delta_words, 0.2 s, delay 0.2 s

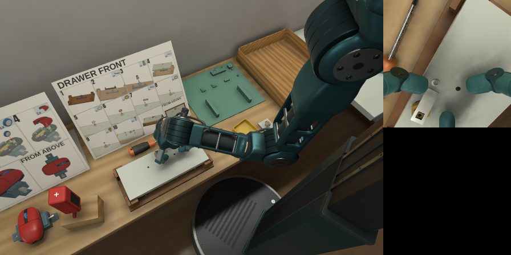R -50 763 382, 0 100 0, 50 0 -86, 46, tips 0 -32 136, 27 16 136, -27 16 136. Base. Camera 831, 2 85 53, 100 -3 0

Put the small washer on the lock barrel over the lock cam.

R down 12 tipaway 0 close 1t500500500i499500500m500500500 B500500500
